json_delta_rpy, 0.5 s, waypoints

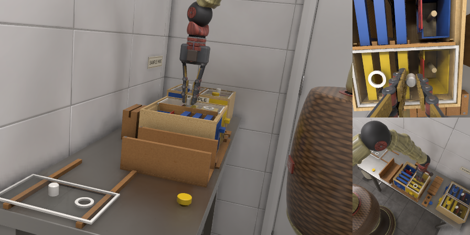R 496 -345 144, 0 0 -100, 99 -11 0, 19. Base. Camera 384 802 349, 13 -96 -24, -98 -15 11

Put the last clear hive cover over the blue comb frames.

{"arm": {"position": {"x": 0.3, "y": 0.0, "z": 6.8}, "grip": 0.25}}
